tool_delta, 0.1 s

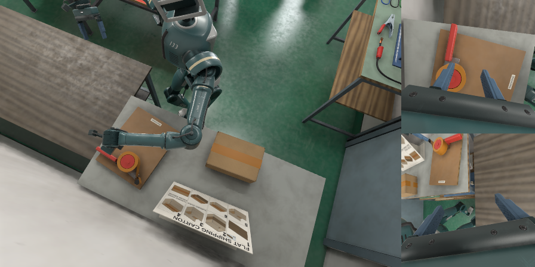R -493 843 775, 14 78 -61, -92 33 21, 108. L -373 968 266, -28 94 17, 52 0 85, 56. Base. Camera 1162, 3 95 31, 100 -3 0

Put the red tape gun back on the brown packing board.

done
